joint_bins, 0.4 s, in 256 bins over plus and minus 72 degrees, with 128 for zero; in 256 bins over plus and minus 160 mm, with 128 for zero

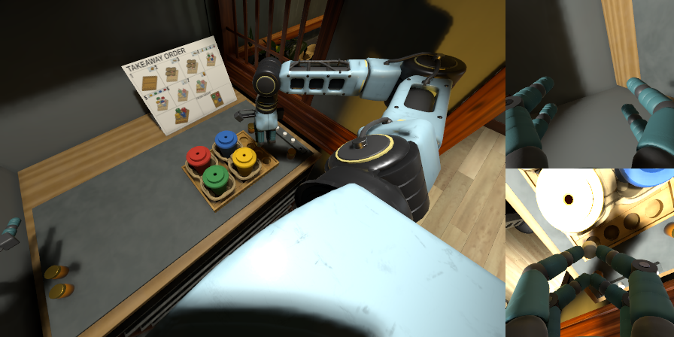R joints 46 90 -54 122 86 -84 68, 369 -372 1014, -1 0 -100, 81 -58 0, 11, tips 19 -13 130, 19 14 132, -19 6 128, -19 -5 128. L joints 4 28 3 125 35 -53 -11, 574 245 1129, 91 -28 -30, -23 27 -94, 83, tips 19 50 131, 19 -49 131, -19 -50 131, -19 50 131. Torso joints 789. Base. Head -45 57. Camera 102 -51 1476, 38 -39 -84, -71 -71 0

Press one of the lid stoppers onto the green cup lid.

142 91 124 132 121 105 161 0 128 128 128 128 128 128 128 128 128 128 128 128 128 128 128 128 128 128 128 190 128 128 128 128 128 128 128 128 128 128 128 128 128 128 128 128 128 128
